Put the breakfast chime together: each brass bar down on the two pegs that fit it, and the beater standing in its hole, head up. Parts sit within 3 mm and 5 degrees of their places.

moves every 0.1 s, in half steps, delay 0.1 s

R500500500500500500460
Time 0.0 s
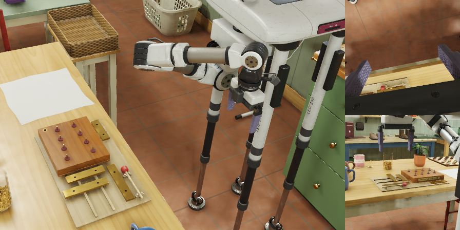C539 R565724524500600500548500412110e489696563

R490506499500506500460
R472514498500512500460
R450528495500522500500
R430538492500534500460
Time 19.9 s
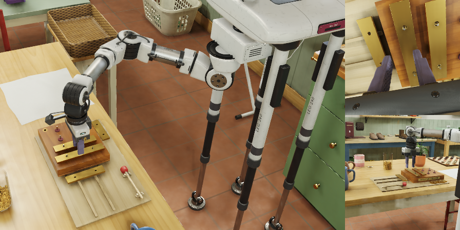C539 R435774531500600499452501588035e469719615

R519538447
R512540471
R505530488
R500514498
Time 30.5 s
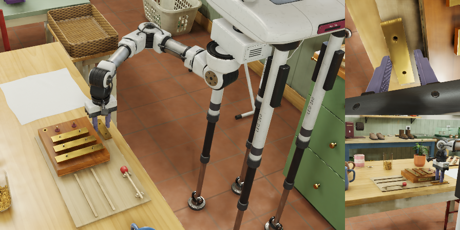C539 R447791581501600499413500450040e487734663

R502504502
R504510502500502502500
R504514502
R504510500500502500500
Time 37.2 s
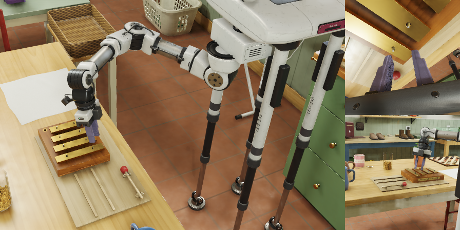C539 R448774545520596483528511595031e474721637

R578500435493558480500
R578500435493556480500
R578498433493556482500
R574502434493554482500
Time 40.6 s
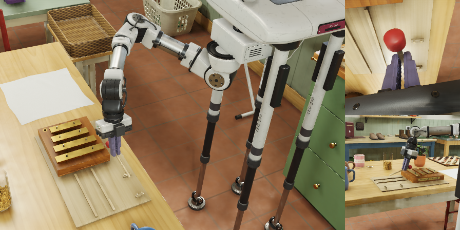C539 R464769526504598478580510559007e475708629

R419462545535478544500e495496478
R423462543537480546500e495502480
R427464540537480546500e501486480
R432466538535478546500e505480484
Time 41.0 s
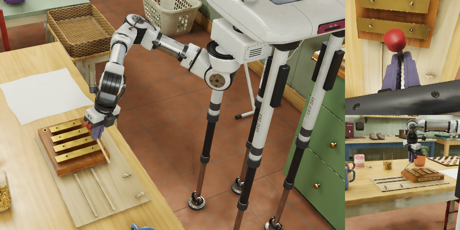C539 R447761536473596502565516575007e474707625

R436470536535478546500e505482490
R438474536535478544500e508478494
R442478535535478544500e506484498
R448482535535478544500e502498504
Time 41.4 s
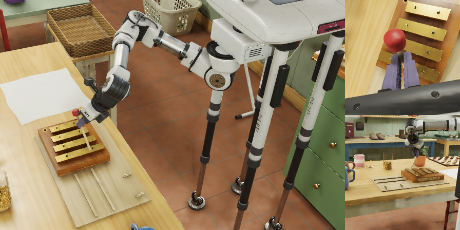C539 R433754544442579519546513588007e475702623

R452488533533480542500e500504508
R458492530530482538500e497512512
R471496522522486529500e499508512
R483500515515492519500e502500506
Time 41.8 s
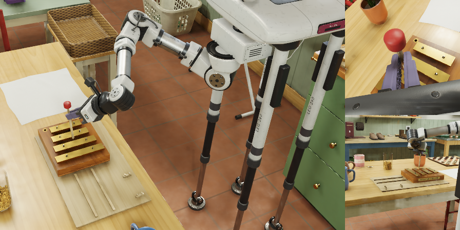C539 R423752551418551524530502595007e475703625

R492500506507496510500
hold
R500500500
hold
R498500502
R485502509
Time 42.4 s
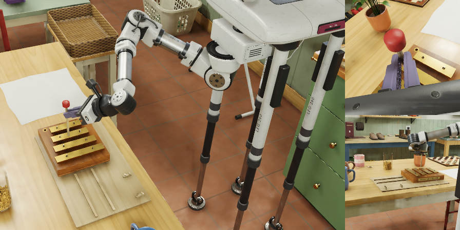C539 R422752552415547525528501596007e476703625

R471504520
R450506531
R435506540
R425508546
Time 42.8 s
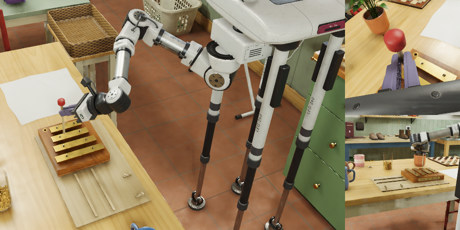C539 R415753556415547525528501596007e476704629

R425508548
R435514542
R452520531502498500500
R473524516
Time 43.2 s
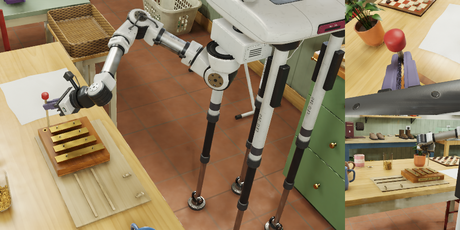C539 R400755566415547525528501596007e477707635

R492524504
R500516500
R500506500
R500500500
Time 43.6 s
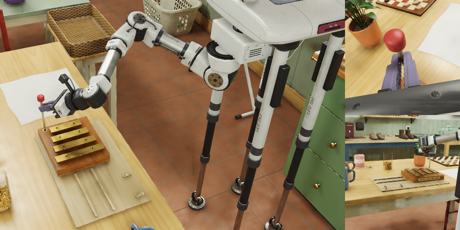C539 R396759568415547524528500596007e476710636

hold
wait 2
R500502500
R500506498
R500510498
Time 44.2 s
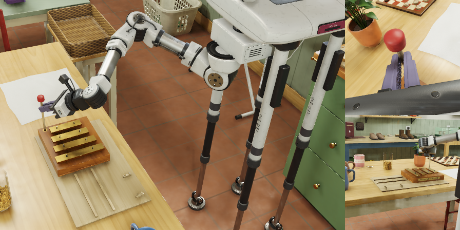C539 R396760568415547524528500596007e476710636

R500512500500502500500
R500512500
R500512500
R500512498
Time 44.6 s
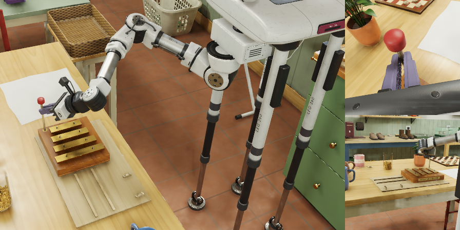C539 R396762567415547525528500596007e475711635

R498512498
R498510496
R498510496
R498508496498498500500
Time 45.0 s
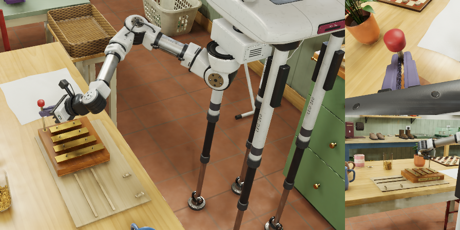C539 R396764567416547526529499596007e475713634

hold
hold
R500502496
R500504496
R500508498
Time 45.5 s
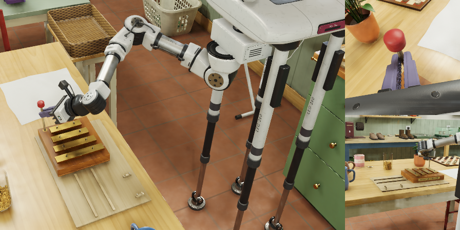C539 R396765567416547525528499596007e475713634

R500510498
R500510496
R500508496
R500508496e498498494
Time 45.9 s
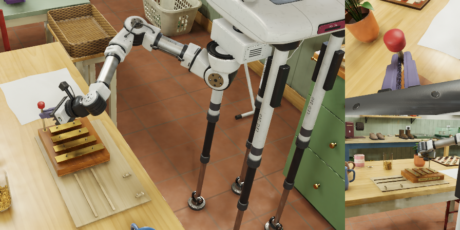C539 R396767567415547525528499596007e474714634

R500510496
R500510496
R500510496
R500502500500500500500
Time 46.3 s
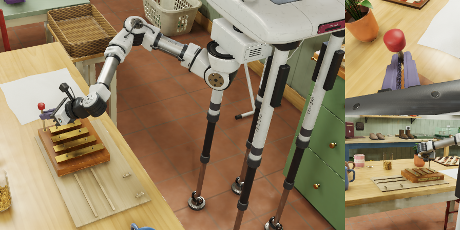C539 R396768567415547525528499596007e474714634

R500502498
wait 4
R500502498498500500529
hold
R500502496496498498500
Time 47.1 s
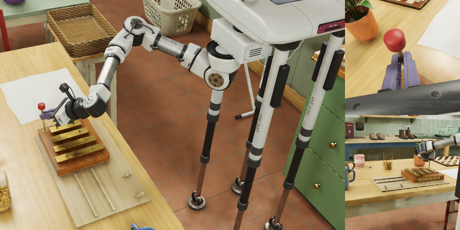C539 R396768567415546526529499596007e474714633

hold
R500502496498500500500
hold
hold
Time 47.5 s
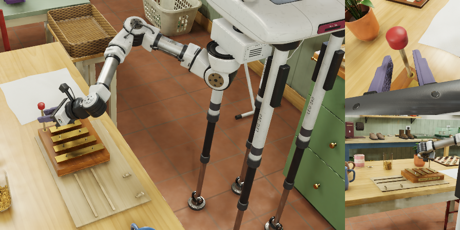C539 R396768566415547525528500596036e474714634

R510496499
R524494493
R543484489
R557472483
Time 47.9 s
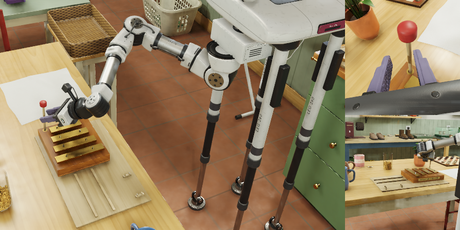C539 R400767566415547525528500596036e474713634

R559460482
R553454483
R539460488
R526472494
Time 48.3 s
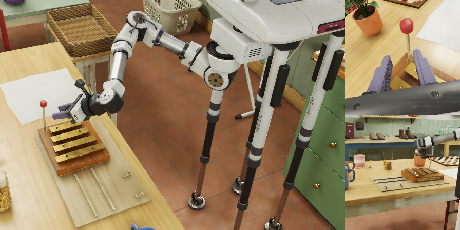C539 R412758562415547525528500596036e476708634

R514486497
R504494498
hold
hold
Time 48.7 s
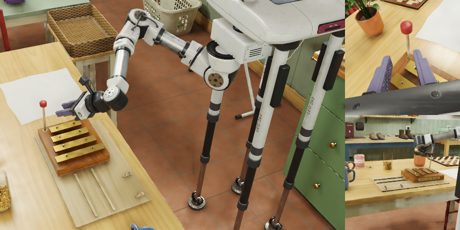C539 R414755561415547525528500596036e477706633

R490514505496500500500
R477528515494500502500
R462544524492500502500
R452552527490498501500
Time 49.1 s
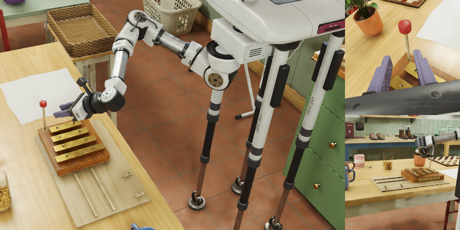C539 R411759563415547524529503596036e476708635

R452546525490498501500e501528524
R457532521494500502500
R459514516496500502500
R463506510
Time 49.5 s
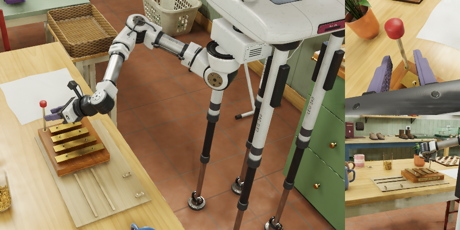C539 R401768568415548521528509596036e476714639

R478500505
R490500501
hold
hold
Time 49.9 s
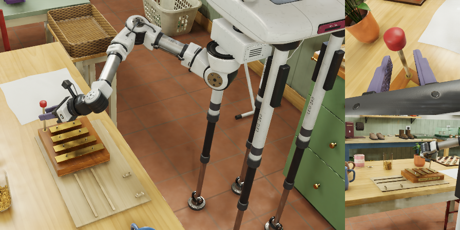C539 R397768569414548520528510596036e476716640

R500500500500500500464
hold
hold
hold
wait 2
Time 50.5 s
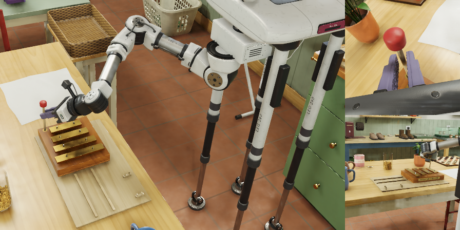C539 R397768569414548520528510596007e476716640

R500498500
R500496496506500498500
R498492492510500497500
R497490490512500497500
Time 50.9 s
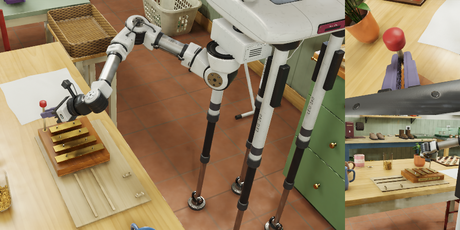C539 R397768569415548521528508596007e476715639

R497490490512500499500
R499496490
R498500494502500500500
R498500496
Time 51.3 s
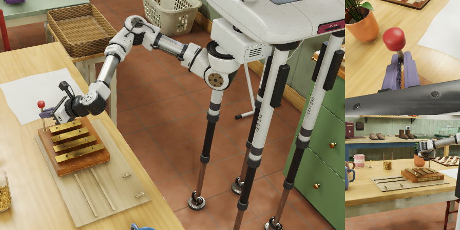C539 R396766567416547525528499596007e474713634

hold
hold
R500502496
R500506496
R502510496
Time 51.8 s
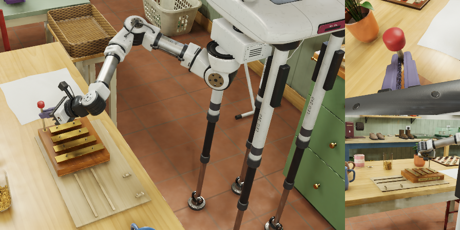C539 R396766567416547526529499596007e474713634

R500512498
R500512496
R500510496
R500510496
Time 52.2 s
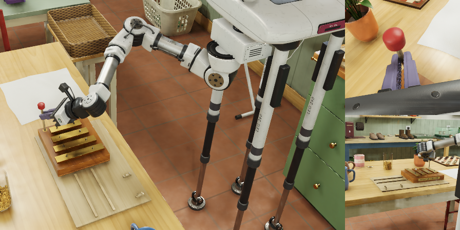C539 R396768567415547526528499596007e474714634

R500510496
R500500498498500500500
hold
hold
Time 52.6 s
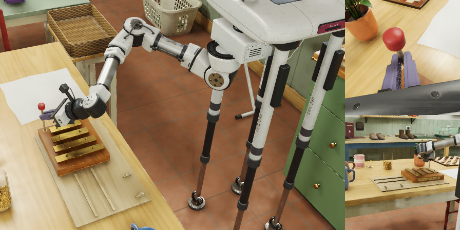C539 R396768567415546526529499596007e474715633

hold
hold
hold
R500502496498498500529
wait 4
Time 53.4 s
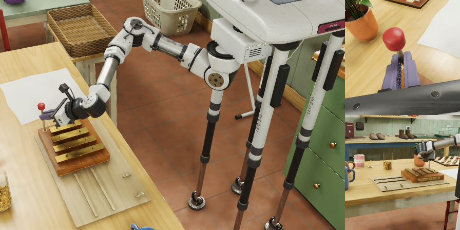C539 R396768567415547526528499596009e474715634

hold
hold
hold
R508498498
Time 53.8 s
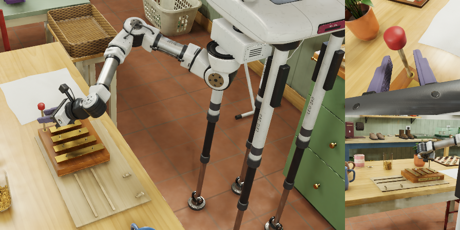C539 R396768566415547525528499596036e474715634

R520494495
R537486490
R553476483
R559464482
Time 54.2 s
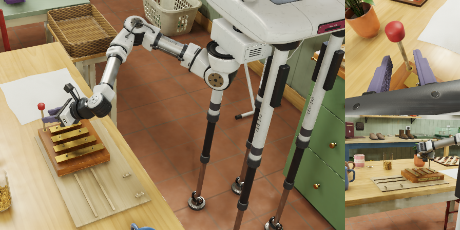C539 R402766565415547525528500596036e474713634

R555454483
R545458489
R531470492
R516482495
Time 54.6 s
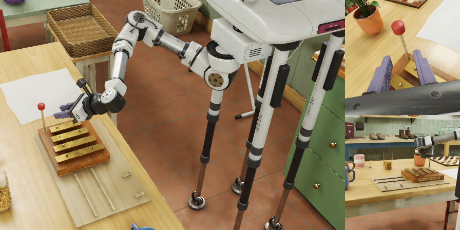C539 R413758562415547525528500596036e476708634

hold
hold
hold
hold
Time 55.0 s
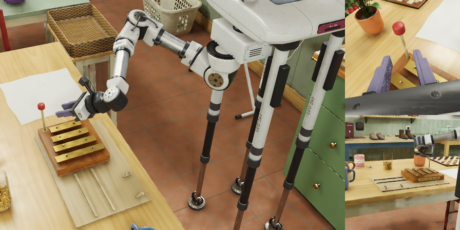C539 R414756561415547525528499596036e476707634

hold
hold
hold
hold
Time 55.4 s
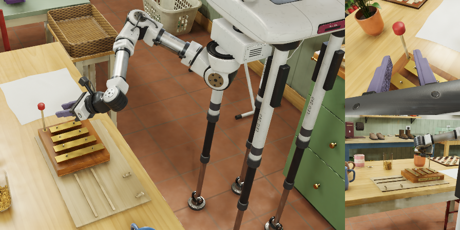C539 R414756561415547525528499596036e476707634

hold
hold
hold
hold
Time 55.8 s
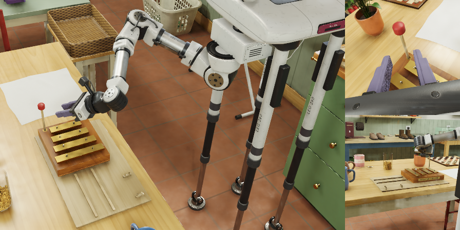C539 R414756561415547525528499596036e476707634

done
